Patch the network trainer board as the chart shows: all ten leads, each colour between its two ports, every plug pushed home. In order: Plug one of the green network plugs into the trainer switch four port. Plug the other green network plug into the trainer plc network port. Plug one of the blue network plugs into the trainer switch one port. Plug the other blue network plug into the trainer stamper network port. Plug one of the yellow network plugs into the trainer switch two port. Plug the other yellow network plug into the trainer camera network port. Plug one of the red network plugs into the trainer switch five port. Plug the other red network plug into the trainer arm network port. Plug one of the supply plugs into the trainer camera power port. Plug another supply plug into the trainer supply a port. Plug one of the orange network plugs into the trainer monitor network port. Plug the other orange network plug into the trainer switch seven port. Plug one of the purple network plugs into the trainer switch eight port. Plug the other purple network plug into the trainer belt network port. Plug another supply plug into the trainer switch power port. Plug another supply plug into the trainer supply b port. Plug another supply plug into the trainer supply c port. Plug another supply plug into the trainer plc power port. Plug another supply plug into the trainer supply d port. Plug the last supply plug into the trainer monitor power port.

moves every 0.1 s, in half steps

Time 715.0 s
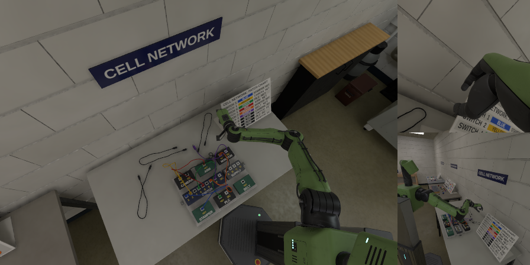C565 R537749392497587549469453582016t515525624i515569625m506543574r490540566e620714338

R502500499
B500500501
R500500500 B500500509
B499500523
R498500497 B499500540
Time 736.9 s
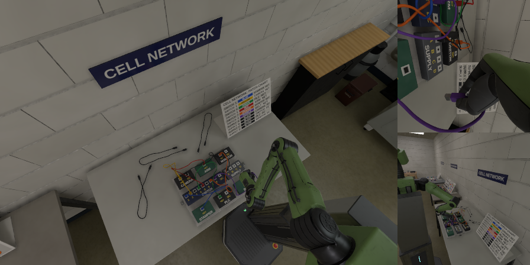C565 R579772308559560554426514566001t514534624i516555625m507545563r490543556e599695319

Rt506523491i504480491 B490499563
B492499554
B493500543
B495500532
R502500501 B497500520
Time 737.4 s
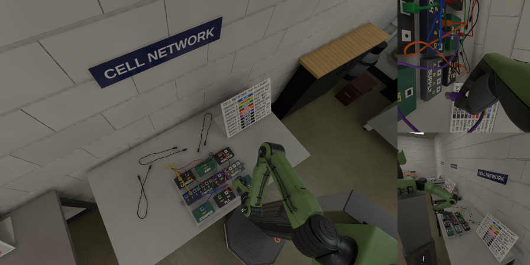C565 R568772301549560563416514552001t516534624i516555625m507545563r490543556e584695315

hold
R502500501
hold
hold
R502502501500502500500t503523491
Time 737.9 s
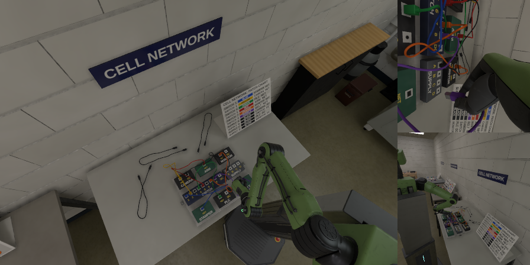C565 R568772301549560563416514552001t516534624i516555625m507545563r490543556e583695314

R507514505502510505500
R513528510504520512500
R519536512502526516500
R522540509504528517500
R523544507505528515500
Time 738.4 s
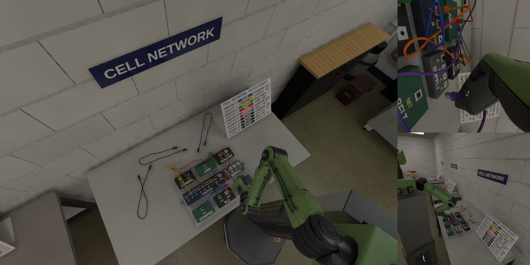C565 R572781303554564554428502569001t516534624i516555625m507545563r490543556e588700312

R521544506504526512500
R516540504503520510500
R510536502501514507500
R506534500499508502500t502523491
R504528501498504499500
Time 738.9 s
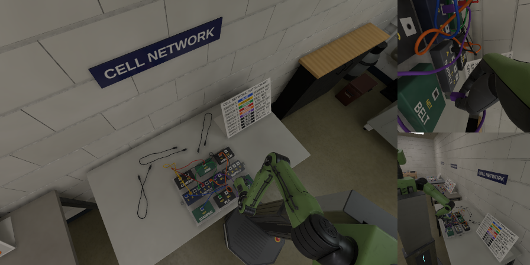C565 R576792304558566547438497579001t516534624i516555625m507545563r490543556e593708307

R502522501498502499500
R500518500498502499500
hold
hold
R500500500
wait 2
R500504500501502503500
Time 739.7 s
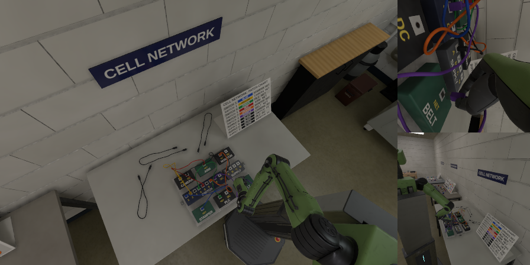C565 R576795304559567546439498579001t515534624i516555625m507545563r490543556e594710305

R499508502502506505500
R500508500
R500506500
R500506500
R501506498500502500500
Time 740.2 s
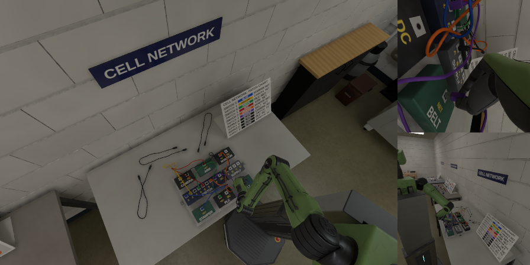C565 R576797304558568545442496581001t515534624i516555625m507545563r490543556e594712304

R501504498
hold
hold
R501506498498500499500t505531485i506472485
R503508497t505533484i506470484
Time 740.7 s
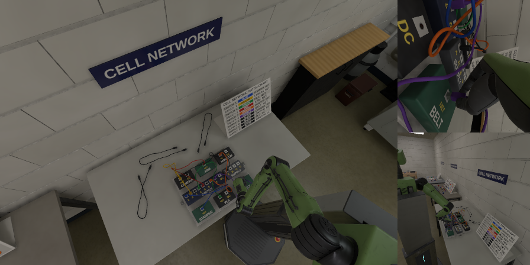C565 R576798304559568544442497582000t515535624i516555625m507545563r490543556e594712303

R504510495498502499500t505533484i506469483
R503510497
R503510497
R506512496
R506512496496500499500
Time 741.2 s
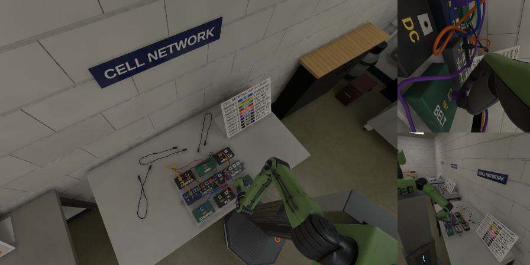C565 R577799304560567544443497582000t514536623i516557626m507545563r490543556e594713302

R506512496
R505514498
R503516497497502501500t505530486i507465481
R503514497
hold
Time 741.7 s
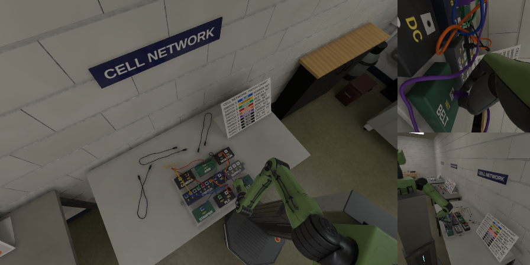C565 R577800303560567543444497583000t512538623i516558626m507545563r490543556e594714302

hold
R501510498
R499508497
hold
hold
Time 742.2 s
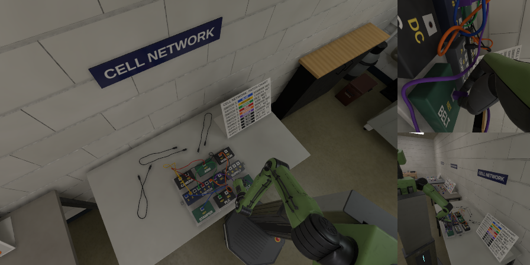C565 R576800303560567543444497583000t513538623i516558626m507545563r490543556e594714301

R501502498
R498498499498498499500
hold
hold
hold
R501502496
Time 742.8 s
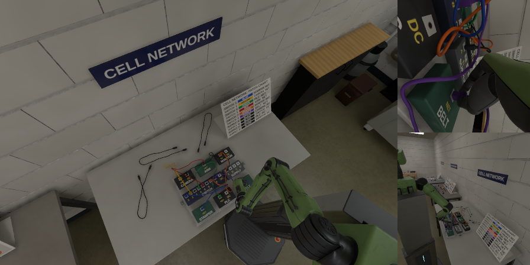C565 R576800304560568543443498582000t513537623i516557626m507545563r490543556e594714302

hold
R501500498t504523490i505473487
Rt501508498i501490497
Rt500499500i500501500
Rt500498500i500502500
Rt500497500i500503500
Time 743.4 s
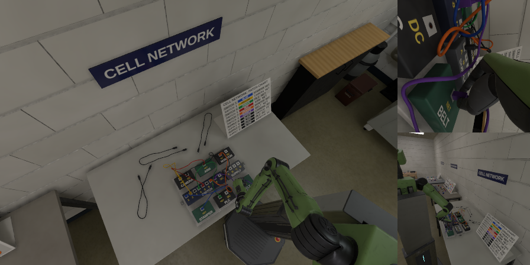C565 R576800303560568543443498582002t513535623i516560627m507545563r490543556e594714302

Rt501496500i500503500
Rt501495501i499505499m500501503r500498504
R502500501t501497501i499504499m500499504r500499505
Ri499502499m500499508r500500506
Rt501499500m500500505r500499506
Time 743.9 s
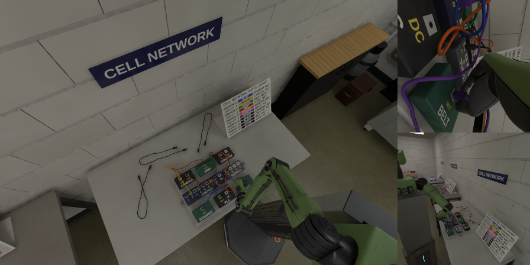C565 R576800303560568543443498582009t514530624i515565625m507544568r490542561e594714302

Ri500499500m500501504
Rm500500502r500499503
Rm499500502
Rm499500502
Rm500500502
R498498499
R491488494501500503500
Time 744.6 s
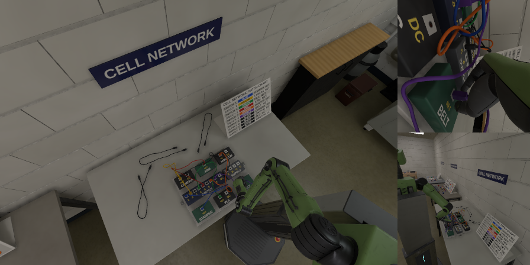C565 R576800303560568543443498582010t515529624i515564625m506544573r490540566e594714302

R483476489502498505500m500500501
R478460489503498514500
R480446492502500522500
R483440493501502530500
R483436493499504534500t500497500i500503500
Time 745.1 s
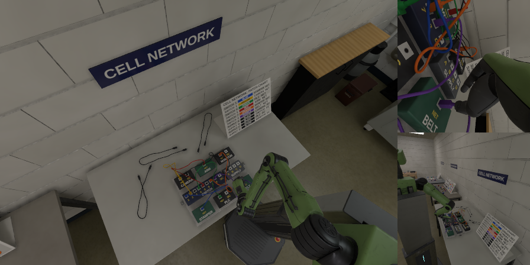C565 R571789301548576544444488582010t515529624i515564625m507544574r490540566e591707307

R467434491497500535500
R448434486495492535500
R431440479493486529500
R422446473494480526500
R418448467494476521500
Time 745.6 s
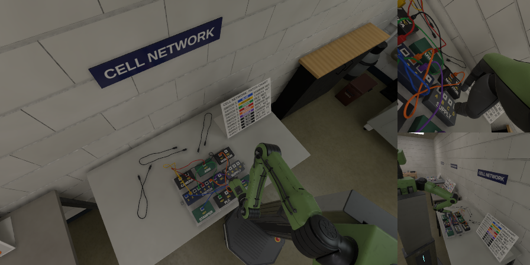C565 R555772296519589542443476578014t515527624i515567625m506544574r490540566e577694314

R418450463495474517500
R420454457496474516500
R421456451496472516500
R422458447495470513500
R425460444495468513500
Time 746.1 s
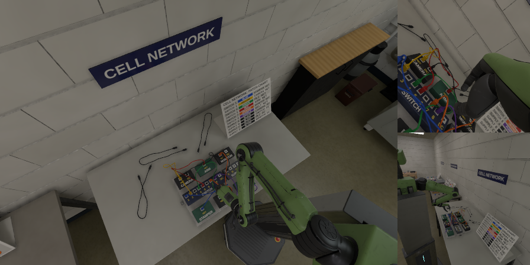C565 R532760284495592539428470563014t515526624i515567625m506544574r490540566e554684311

R428464439494468510500
R427470434492468510500
R425482434490468509500
R424492437491470507500
R419506444490474504500
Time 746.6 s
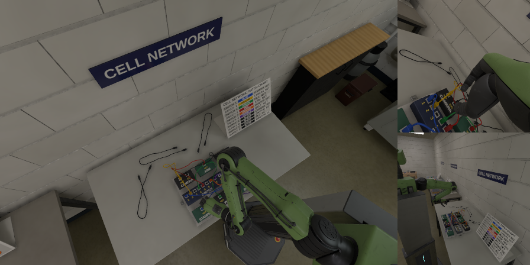C565 R511754266477593528415467542014t515526624i515567625m506544574r490540566e533674300

R414518451488476504500
R411528458485478500500
R410532462484478498500
R411534469485478494500
R413536476484478491500
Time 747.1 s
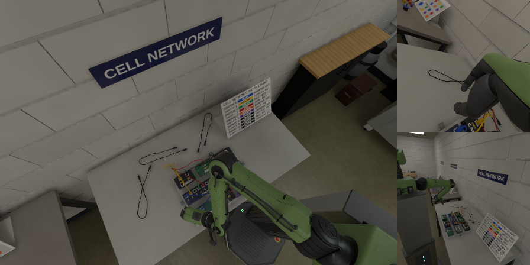C565 R487761254474596511408472527014t515526624i515567625m506544574r490540566e526670294

R420534485483480489500
R424528491483480489500
R429522493484480487500
R432514497484480487500
R437508501483480489500
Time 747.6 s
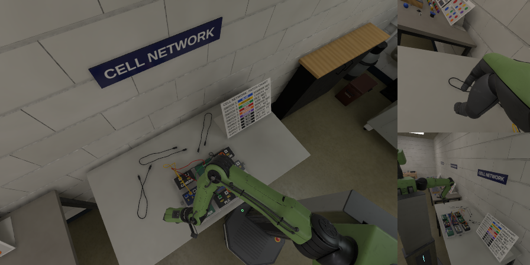C565 R467769251485598491402486512014t515526624i515567625m506544574r490540566e522666289

R444500506483480489500
R451494510481480488500
R454486512481480488500
R459478516481482488500
R463470517483480489500
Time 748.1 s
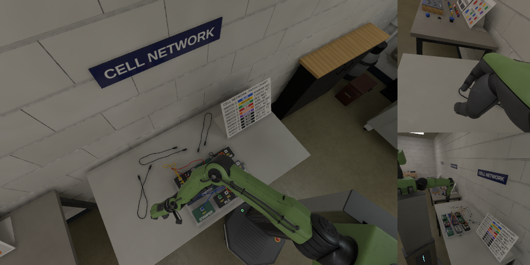C565 R454766253499596473400498494014t515526624i515567625m506544574r490540566e522666290

R471464519482480491500
R477456521480480490500
R483448526480480490500
R489442528482480491500
R494436530481480493500
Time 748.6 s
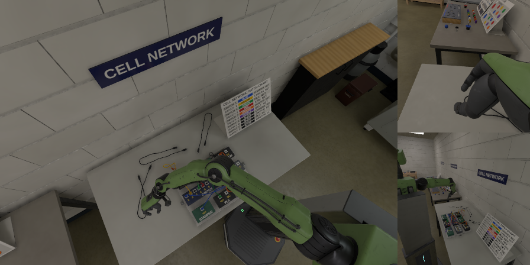C565 R448753259515590459403504475014t515526624i515567625m506544574r490540566e522666290

R499428530481480493500
R507426531481480493500
R512430529483482493500
R514442525484486496500
R514456519489490496500
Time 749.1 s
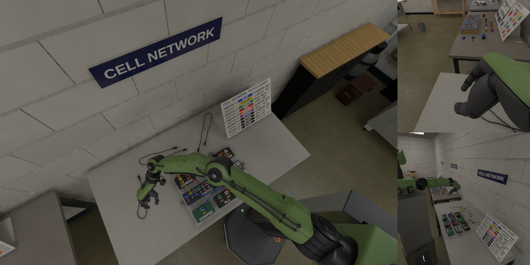C565 R449734267527581448409504459014t515526624i515567625m506544574r490540566e522666289

R510476508494494498500
R504492501
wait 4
R503500499
hold
R501500498500500500500
hold
hold
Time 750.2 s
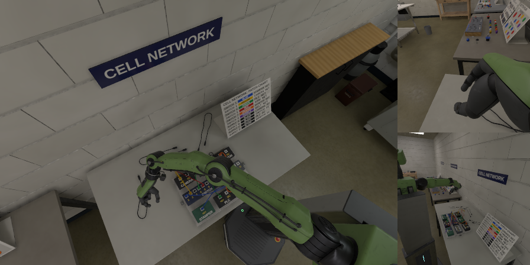C565 R451731268529580447410504456014t515526624i515567625m506544574r490540566e522666289

R501498503 B500500498
B500500488
R502500501 B500500474
R503500503 B500500461
B500500450
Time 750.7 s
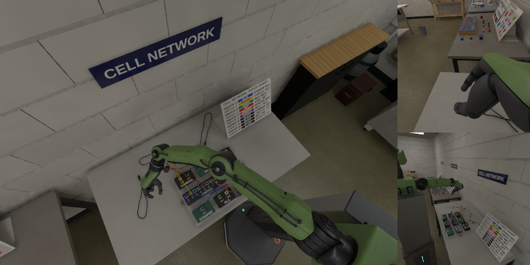C565 R454731281526580445408504462014t515526624i515567625m506544574r490540566e526666297

R503500505 B500500440
B500500433
B500500428
R502498500 B500500425
B500500425
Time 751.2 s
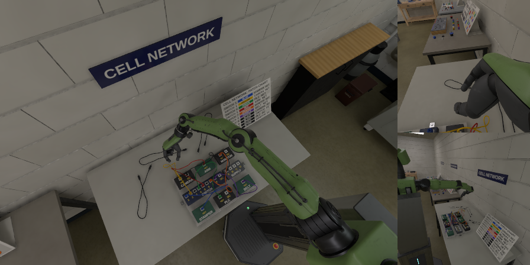C565 R475731325511580441401504487014t515526624i515567625m506544574r490540566e549667321

B500500429
B500500434
B500500441
B500500451
R497500496 B500500463
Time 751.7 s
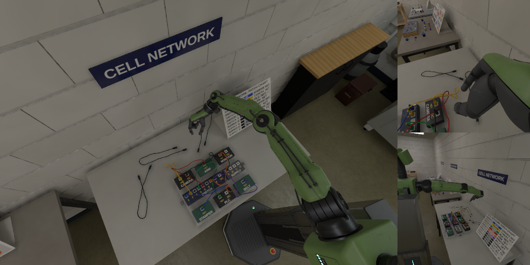C565 R504731359497580440401504511014t515526624i515567625m506544574r490540566e574667338

B500500476
R497498497 B500500489
R495498495
hold
hold
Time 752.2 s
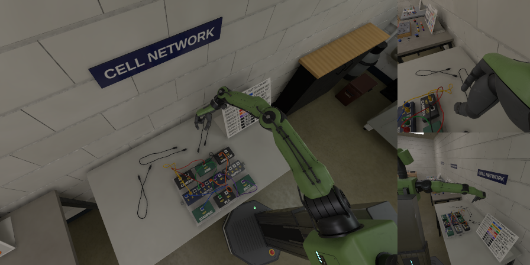C565 R509731364494580440401504515014t515526624i515567625m506544574r490540566e579666341

hold
hold
hold
R500506498e500506500
R500514498e500516500
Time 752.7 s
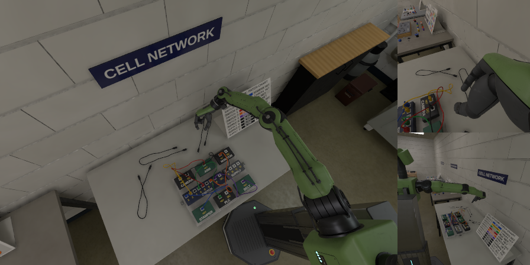C565 R509732364494580440401504515014t515526624i515567625m506544574r490540566e579667341

R500524500e500526500
R500532500e500534500
R500540500e500538500
R500546500e502542500
R500552500e502546501
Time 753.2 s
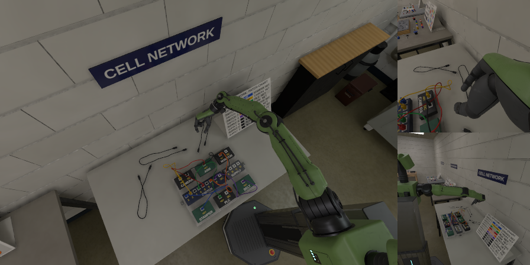C565 R509742364494580440401504515014t515526624i515567625m506544574r490540566e579676341

R500550500e502546500
R498546500e500544500
R498546500e500544500
R498544500e500544500
R500544500e500544500
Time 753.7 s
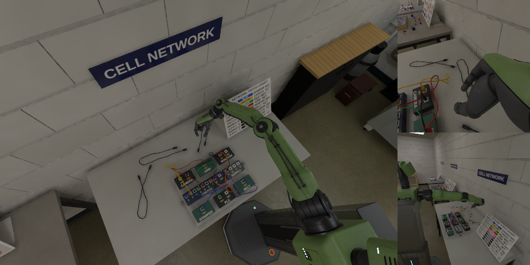C565 R509755364494580440401504516014t515526624i515567625m506544574r490540566e579689341

R500544500e500544500
R500548500e502546500
R500548502e502546500
R499542502e500544500
R498544500e500544500
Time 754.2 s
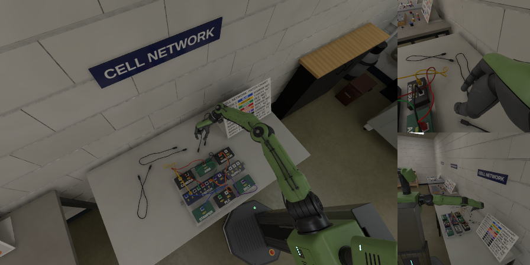C565 R509767364494580440401504516014t515526624i515567625m506544574r490540566e579701341

R498546500e500544500
R500546500e502544500
R500544500e500544500
R500546500e500544500
R498544500e500544500
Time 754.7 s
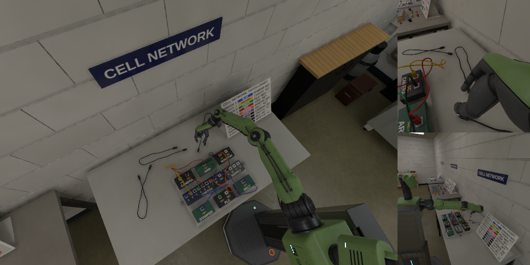C565 R509780364494580440401504515014t515526624i515567625m506544574r490540566e579714341

R498544500e500544500
R498546500e500544500
R500546502e500544500
R500546502e500544500
R500544500e500544500
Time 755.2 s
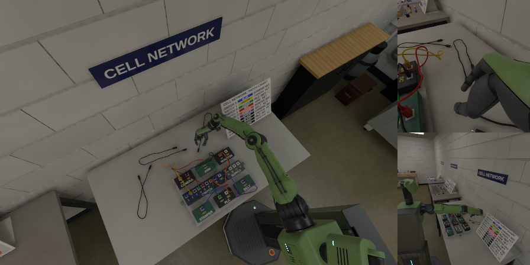C565 R509792364494580440401504516014t515526624i515567625m506544574r490540566e579726341

R498540500e500542500
R498532500e498540499
R500524500e498530500
R500516500e500518500
hold
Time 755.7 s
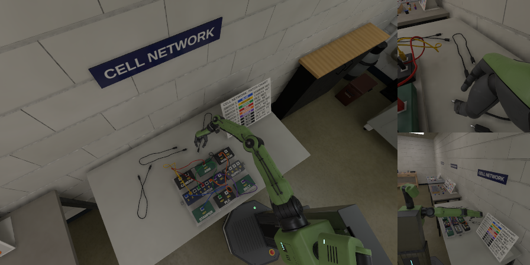C565 R509800364494580440401504515014t515526624i515567625m506544574r490540566e579736341

hold
hold
hold
R498518499502504501500
R493532497505506503500
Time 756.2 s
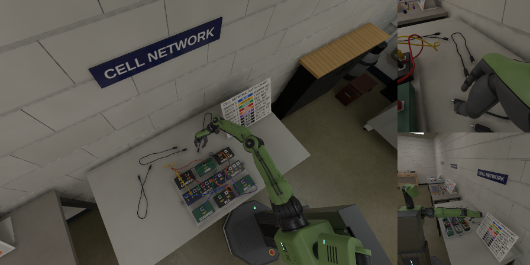C565 R508803364492580441401503517014t515526624i515567625m506544574r490540566e579736341

R491536496507508503500
R491534496507508503500
R495530495507506503500
R497526495504504501500
R499520496504504501500
